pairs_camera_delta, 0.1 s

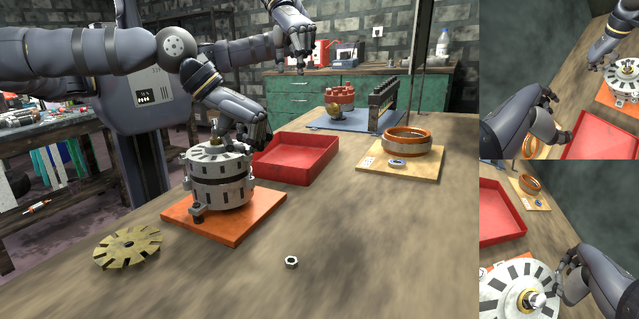R 16 -8 564, 9 93 36, 99 -5 -12, 0, tips 17 36 106, 19 56 108, 7 44 65, -10 41 58, -21 41 53. L 115 -207 681, 9 92 37, -40 -31 86, 45, tips 15 -6 125, 15 -87 125, 6 -44 74, -10 -40 66, -21 -39 60. Camera 345, -9 -92 -37

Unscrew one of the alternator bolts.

R: position x=+1 y=+1 z=-1 rotation rx=-1.3 ry=-18.2 rz=-7.5 thumb thumb_x=+1 thumb_y=+9 thumb_z=-5 index index_x=+2 index_y=-11 index_z=-7 middle middle_x=+0 middle_y=+0 middle_z=-1 ring ring_x=+0 ring_y=+1 ring_z=-1 little little_x=+0 little_y=+1 little_z=-1 | L: position x=-1 y=+0 z=+0 thumb thumb_x=+0 thumb_y=+0 thumb_z=+0 index index_x=+0 index_y=+0 index_z=+0 middle middle_x=+0 middle_y=+0 middle_z=+0 ring ring_x=+0 ring_y=-1 ring_z=+0 little little_x=+1 little_y=+0 little_z=+0
